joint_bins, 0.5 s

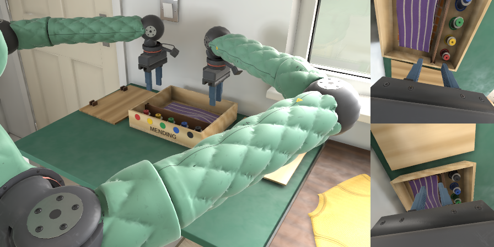R joints 101 30 -97 90 -81 89 -31, 847 -81 132, 0 0 -100, -100 0 0, 31. L joints 99 40 -93 97 97 -92 -33, 818 161 142, 0 0 -100, -100 0 0, 47. Torso joints 490. Base. Camera -141 -595 671, 73 47 -50, 54 -84 0

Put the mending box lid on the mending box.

129 151 127 136 126 129 115 96 137 160 130 170 137 123 139 161 128 128 128 128
